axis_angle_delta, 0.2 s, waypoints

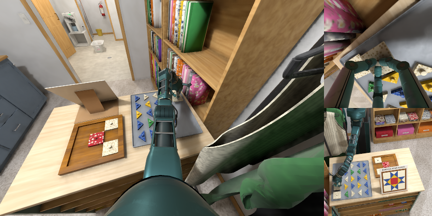R 741 -127 899, 13 -17 -98, -60 77 -21, 8, tips 0 -13 151, 11 6 152, -11 6 152. Base. Camera 110 -2 1421, 69 -1 -72, -2 -100 0

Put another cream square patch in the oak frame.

position: -2.0 3.2 1.4; rotation: 0.01 0.06 1.00 4.9; gripper: 0.0; thumb: 0.0 0.9 -0.4; index: -1.3 -0.7 -0.8; middle: 1.3 -0.7 -0.8
base: 0.0 0.0 0.0
